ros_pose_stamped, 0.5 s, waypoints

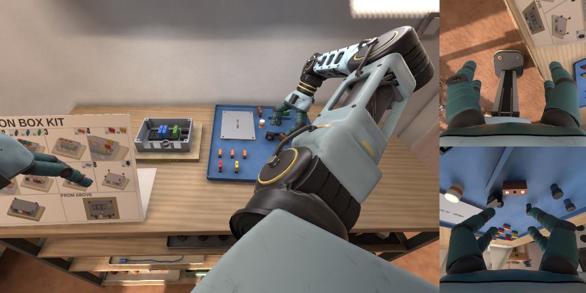R 177 -665 88, 19 40 -90, -91 41 0, 54, tips 19 -35 131, 19 35 131, -19 35 131, -19 -35 131. L 408 -53 266, 0 0 -100, 0 -100 0, 112, tips 19 66 131, 19 -66 131, -19 -66 131, -19 66 131. Base. Head -59 45. Camera 93 -73 543, 36 -60 -71, -86 -51 0
right_pose: {position: {x: 0.1767, y: -0.6647, z: 0.0877}, orientation: {x: -0.527, y: 0.819, z: 0.122, w: 0.192}}
right_gripper: {position: 0.0542}
right_thumb: {thumb_x: 0.0189, thumb_y: -0.0352, thumb_z: 0.1311}
right_index: {index_x: 0.0186, index_y: 0.0352, index_z: 0.1312}
right_middle: {middle_x: -0.0186, middle_y: 0.0348, middle_z: 0.1313}
right_ring: {ring_x: -0.0186, ring_y: -0.0355, ring_z: 0.1311}
left_pose: {position: {x: 0.4081, y: -0.0535, z: 0.2660}, orientation: {x: -1.000, y: 0.000, z: 0.001, w: 0.001}}
left_gripper: {position: 0.1117}
left_thumb: {thumb_x: 0.0186, thumb_y: 0.0661, thumb_z: 0.1310}
left_index: {index_x: 0.0186, index_y: -0.0661, index_z: 0.1311}
left_middle: {middle_x: -0.0186, middle_y: -0.0661, middle_z: 0.1311}
left_ring: {ring_x: -0.0186, ring_y: 0.0661, ring_z: 0.1310}
base: {forward: 0.0000, left: 0.0000, turn_left: 0.000}
head: {pan: -1.031, tilt: 0.786}

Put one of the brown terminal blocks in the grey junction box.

right_pose: {position: {x: 0.1695, y: -0.6698, z: 0.0435}, orientation: {x: -0.541, y: 0.811, z: 0.123, w: 0.186}}
right_gripper: {position: 0.0540}
right_thumb: {thumb_x: 0.0191, thumb_y: -0.0351, thumb_z: 0.1309}
right_index: {index_x: 0.0186, index_y: 0.0353, index_z: 0.1311}
right_middle: {middle_x: -0.0186, middle_y: 0.0347, middle_z: 0.1313}
right_ring: {ring_x: -0.0186, ring_y: -0.0354, ring_z: 0.1306}
left_pose: {position: {x: 0.4086, y: -0.0531, z: 0.2657}, orientation: {x: -1.000, y: 0.000, z: 0.001, w: 0.001}}
base: {forward: -0.0001, left: 0.0000, turn_left: 0.000}
